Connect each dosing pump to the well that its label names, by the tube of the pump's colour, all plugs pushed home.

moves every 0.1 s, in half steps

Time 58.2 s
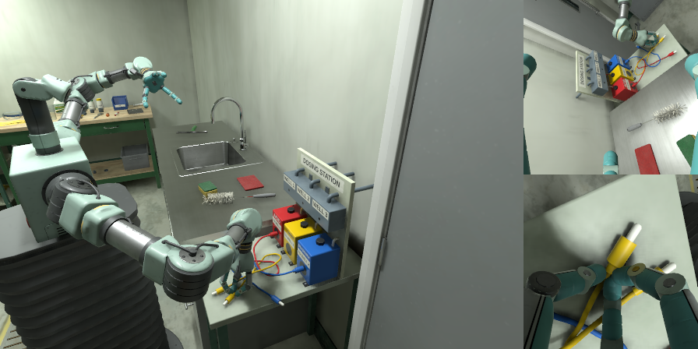C524 R478679422481597484415492552002t500486645i509505644m498503647e463608367 L402547553557538427420543459142t500582647i571459647m429459647e304545574

R496500498t500512495i488493493m516488488
R496492498t500512494i488493492m517488486
R496480498500496500500t500513494i487492492m518487486
R497464499500490500500t500514493i486492491m519487484
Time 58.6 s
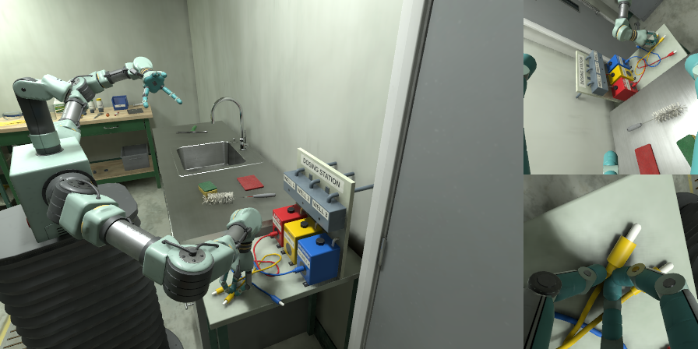C524 R478678422481597484415492551002t500487645i508505644m498503647e463608367 L402547553557538427420543459142t500582647i571459647m429459647e304545574

R499452503500478500500t500515492i485491490m520486483
R500448507500464500500t500515492i484490489m521485482
R503450512499450498500t500516491m522485481
R506456516499440498500
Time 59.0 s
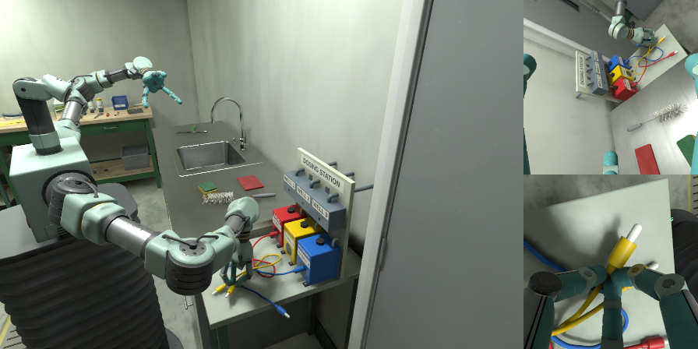C524 R479670423485597480406492532001t500487645i508505644m498504647e464604368 L402547552557538427420543459142t500582647i571459647m429459647e304545574

R508464519499436498500
R509470521499436498500
R508476523501436497500
R511480524501436497500
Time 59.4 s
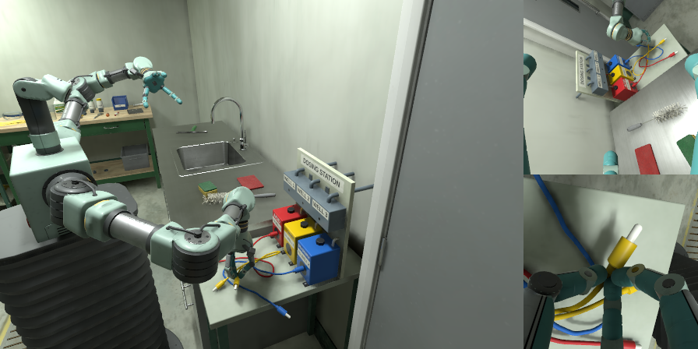C524 R480665426494597476400493497001t500487645i508505644m498504647e467601372 L402547553557538427420543459142t500582647i571459647m429459647e304545574

R511482524501434497500
R512484526501434497500
R512486526501436497500
R513488527502436496500
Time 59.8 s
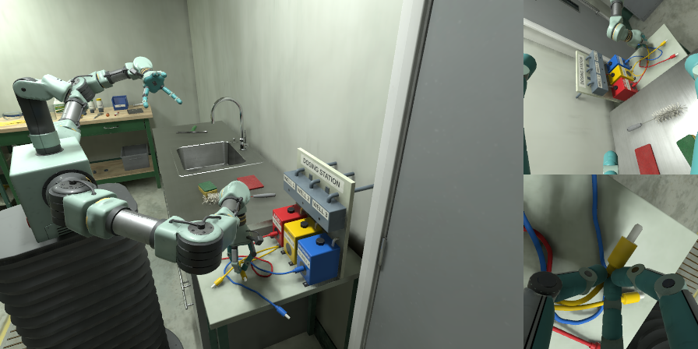C524 R483663430504597476408494461001t500487645i508505644m498504647e468598375 L402547553557538427420543459142t500582647i571459647m429459647e304545574

R513492527501436497500
R516492528503434498500
R516494528502436499500
R519494528503436498500
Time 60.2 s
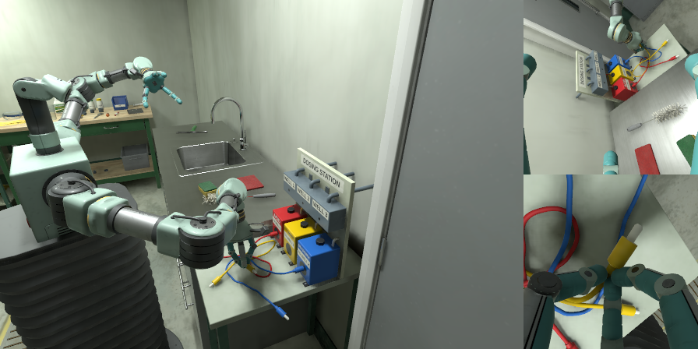C524 R486662435514597480428496431001t500487645i508505644m498504647e469596377 L402547553557538427420543459142t500582647i571459647m429459647e304545574

R519498528502436499500
R519498528502436499500
R520500530502434499500
R523500531503434498500
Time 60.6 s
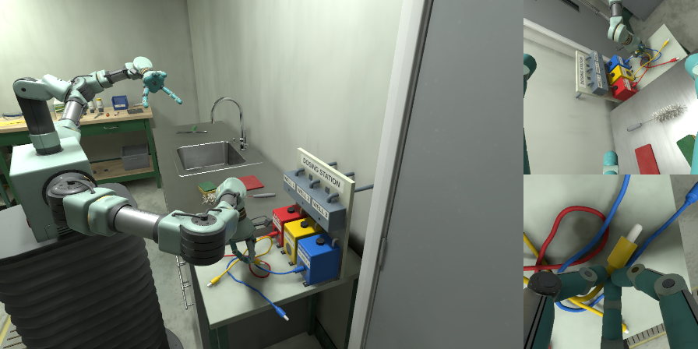C524 R490663440520597487457497410001t500487645i508505644m498504647e470595379 L402547553557538427420543459142t500582647i571459647m429459647e304545574

R523502531503434498500
R526504531503436498500
R528506532503436498500
R532508534503436501500
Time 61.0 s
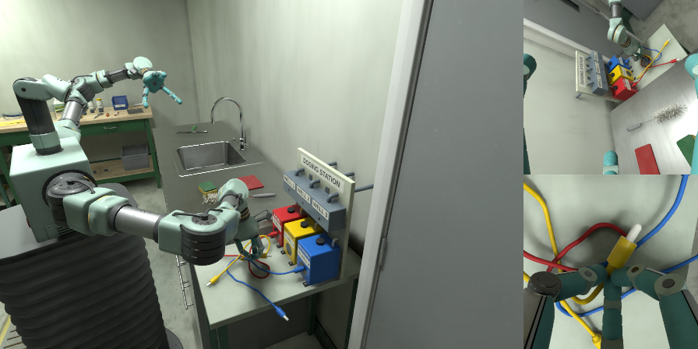C524 R494664446524597497493499400001t500487645i508505644m498504647e470595379 L402547553557538427420543459142t500582647i571459647m429459647e304545574

R536510536503436501500
R540514538503436501500
R547518541502442499500
R554524541502452499500
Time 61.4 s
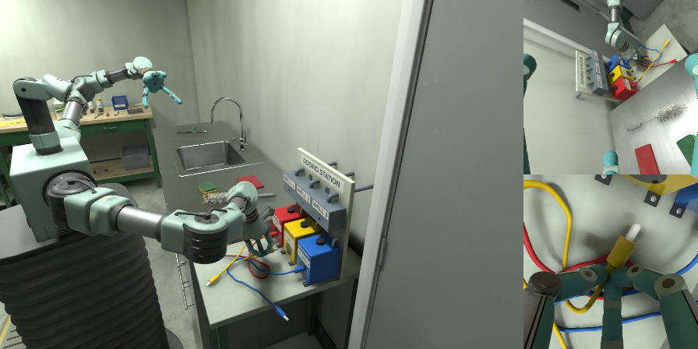C524 R501666453523597506527499404001t500487645i508505644m498504647e470596381 L402547553557538427420543459142t500582647i571459647m429459647e304545574

R553524537502466499500
R545522528
R528514517t500513494i487492492m519487485
R513506508t500509496i492495495m514490490
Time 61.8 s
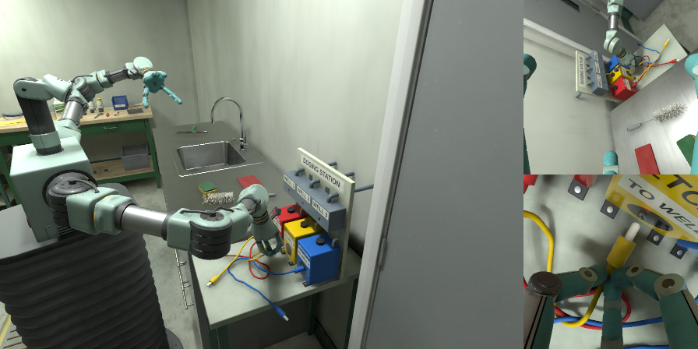C524 R508670458522597509538500407001t500487645i508505644m498504647e472599387 L402547553557538427420543459142t500582647i571459647m429459647e304545574

Rt500504498i497498498m509493494
Rt500503499i498499499m507493495
R499496498
Rt500505498i496498498m508493494
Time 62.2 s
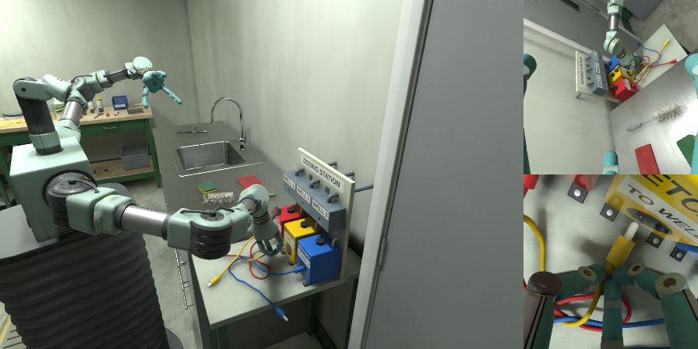C524 R509670458523597509538500407003t500486646i509505644m498504647e472599387 L402547553557538427420543459142t500582647i571459647m429459647e304545574

Rt500506497i494497497m510492493
R503498493t500507497i493496497m511491492
R508500490t500508496i492496496m512491491
R513500487i491495495m513490490
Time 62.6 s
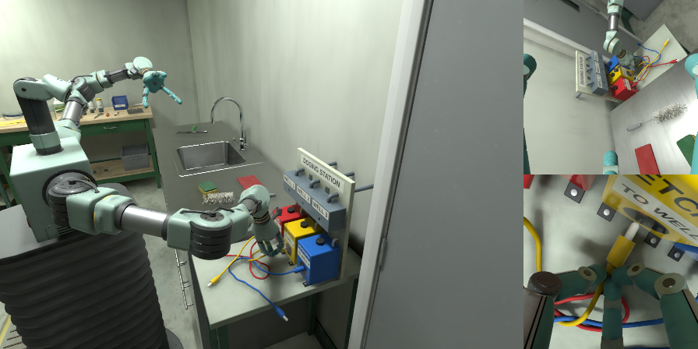C524 R510671457523597509538500407003t500487646i509505644m498504647e472599387 L402547553557538427420543459142t500582647i571459647m429459647e304545574

R515500490t500509496i490495495m514489490
R516496494499500503500t500510495i490494494m515489489
R516494502499502506500t500511495i489494494m515489488
R511490505500504507500m516489488
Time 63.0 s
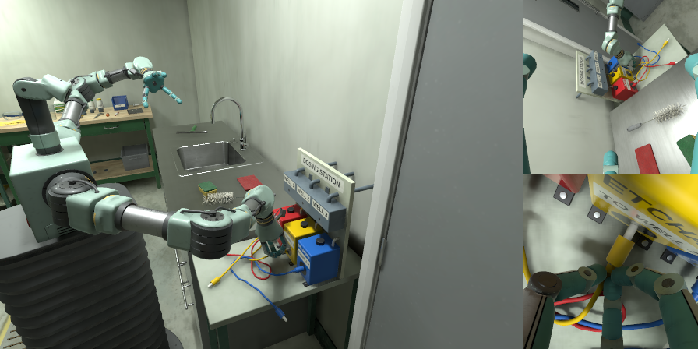C524 R512671456521597509537500407002t500487646i508505644m498504647e472599387 L402547553557538427420543459142t500582647i571459647m429459647e304545574

R508490504500504507500t500507497i495497497m511492492
Rt500504498i498499499m507493495
R504494502
R504496502500500500500
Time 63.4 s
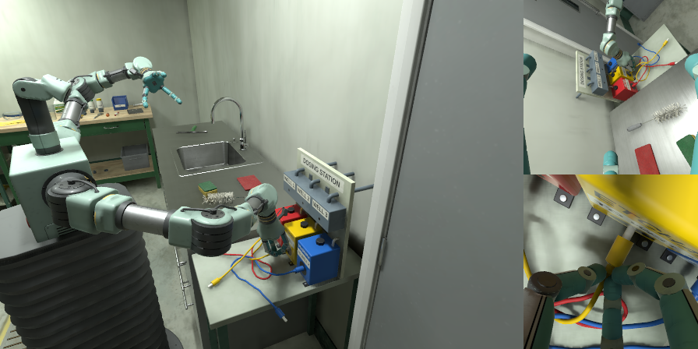C524 R513670457518598508536501407003t500486646i509505644m498504647e472598389 L402547553557538427420543459142t500582647i571459647m429459647e304545574

hold
R503496501
hold
hold
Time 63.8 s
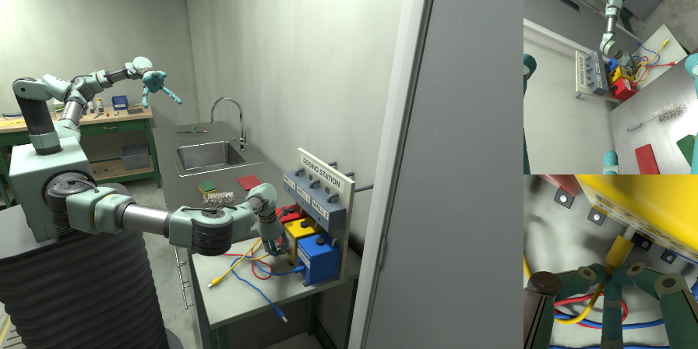C524 R513670457518598508536501407003t500486646i509505644m498504647e473598389 L402547553557538427420543459142t500582647i571459647m429459647e304545574

R508500502506500487500
R515502504509500477500
R515502504509500477500
R512498504506500484500
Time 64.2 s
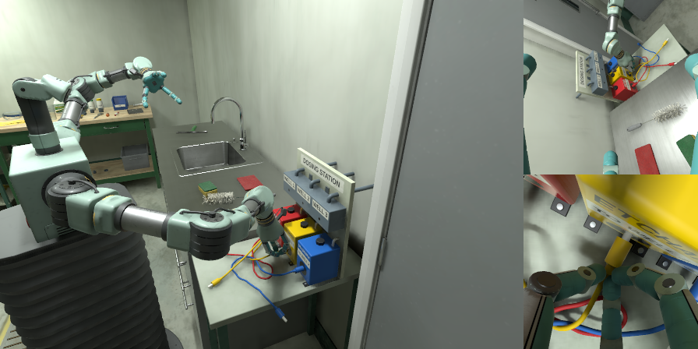C524 R514671457526596511536501407003t500486646i508505644m497503648e472599387 L402547553557538427420543459142t500582647i571459647m429459647e304545574

Rt500505498
hold
hold
Rm509494494
